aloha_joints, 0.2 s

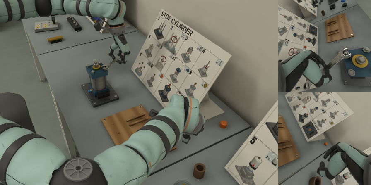R joints 63 77 -62 90 94 -49 24, 584 -343 108, 0 0 -100, 94 34 0, 6, tips 15 26 91, 15 53 92, 6 36 62. L joints 79 41 -61 74 117 -96 22, 549 112 122, -33 26 -91, -49 77 40, 3, tips 15 -27 91, 16 -47 91, 5 -38 53. Torso joints 235. Camera 221 -711 687, 36 68 -64, 88 -47 0
[1.385, 0.714, -1.071, 1.296, 2.044, -1.671, 0.389, 0.04, 0.015, -0.027, 0.091, 0.016, -0.047, 0.091, 0.005, -0.038, 0.053, 1.095, 1.335, -1.086, 1.576, 1.641, -0.861, 0.422, 0.08, 0.015, 0.026, 0.091, 0.015, 0.053, 0.092, 0.006, 0.036, 0.062, 0.235]

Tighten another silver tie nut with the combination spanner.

[1.446, 0.669, -1.132, 1.241, 2.062, -1.757, 0.439, 0.00, 0.016, -0.034, 0.087, 0.016, -0.043, 0.089, 0.005, -0.038, 0.053, 1.095, 1.335, -1.086, 1.577, 1.641, -0.861, 0.422, 0.08, 0.015, 0.025, 0.090, 0.015, 0.053, 0.092, 0.006, 0.036, 0.063, 0.235]
